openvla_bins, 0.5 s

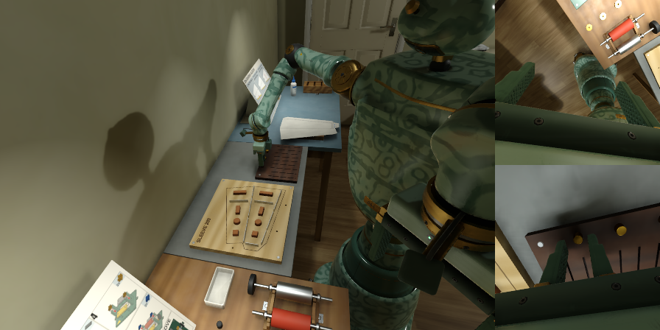R 67 -18 1206, 8 79 60, 25 -60 76, 28. L 202 147 309, 8 79 60, -43 -52 74, 110. Base. Camera 762, -8 -79 -60

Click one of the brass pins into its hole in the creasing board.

129 139 136 128 128 128 66 128 128 128 128 128 128 255 128 128 128
